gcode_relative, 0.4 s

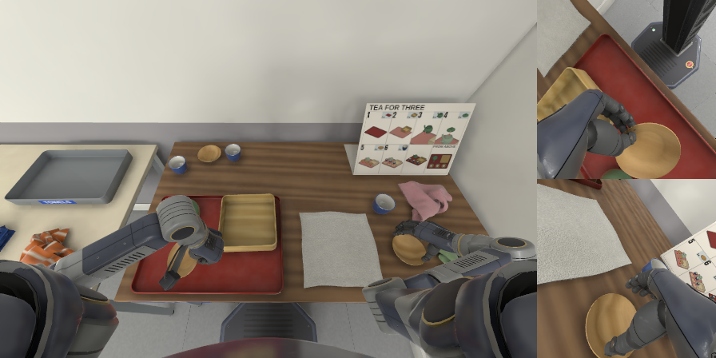R 316 -475 55, 2 1 -100, 83 56 3, 90, tips 15 -6 125, 21 100 126, 4 99 125, -12 100 121, -28 98 106. L 259 199 137, 6 57 -82, 7 81 58, 0, tips 15 -40 124, 24 -53 125, 6 -51 125, -10 -43 56, -22 -42 51. Base. Head 0 54. Camera 105 -1 730, 58 0 -81, 0 -100 0

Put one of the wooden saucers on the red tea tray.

T1 G91 G1 X-0.1 Y0.4 Z0.2 A0.0 B0.0 C0.0 S90.6
T2 G91 G1 X-9.6 Y49.6 Z-22.2
